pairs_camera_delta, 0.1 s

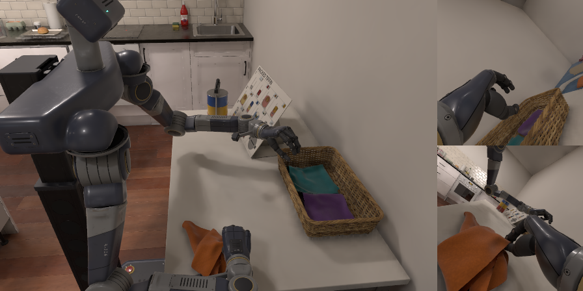R 29 279 892, -3 26 96, -3 -96 26, 0, tips 15 38 126, 24 48 125, 9 49 127, -10 41 57, -22 41 52. L 248 29 1028, 55 79 -28, -33 51 80, 35, tips 15 -22 124, 24 -72 125, 6 -72 125, -10 -40 66, -21 -39 59. Base. Camera 1604, 0 -83 -55

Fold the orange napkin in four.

R: position x=+0 y=-1 z=-1 thumb thumb_x=+3 thumb_y=+26 thumb_z=-11 index index_x=-3 index_y=-8 index_z=-3 middle middle_x=-4 middle_y=-12 middle_z=-7 ring ring_x=-1 ring_y=+1 ring_z=+0 little little_x=+0 little_y=+0 little_z=+0 | L: position x=+0 y=+0 z=+0 grip=+1 thumb thumb_x=+0 thumb_y=+0 thumb_z=+0 index index_x=+0 index_y=+1 index_z=+0 middle middle_x=+0 middle_y=+1 middle_z=+0 little little_x=+0 little_y=+0 little_z=+0 | base forward=+0 left=+0 turn_left=+0.0
